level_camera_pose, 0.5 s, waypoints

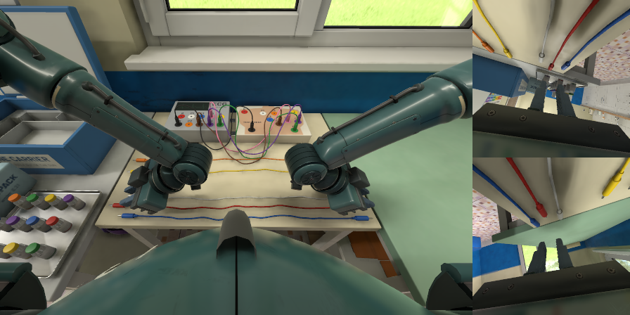R 298 362 194, 83 56 -3, 8 -7 99, 21. L -251 363 198, -83 56 -1, 5 6 -100, 21. Base. Head 0 49. Camera 431, 0 75 66, 100 0 0
R574591299583556497508493599021 L437591300417556499505506400021 B500500500 E500500

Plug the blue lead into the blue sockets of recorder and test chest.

R576598292588547500501499600021 L434598294412547501499500400021
